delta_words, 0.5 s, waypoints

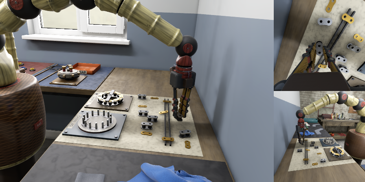R 193 399 780, 1 100 0, -93 1 -37, 22. Base. Camera 1261, 1 37 93, 100 -4 0

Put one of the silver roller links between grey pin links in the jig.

R left 133 up 32 near 24 ccw 12 close 22 B500500500
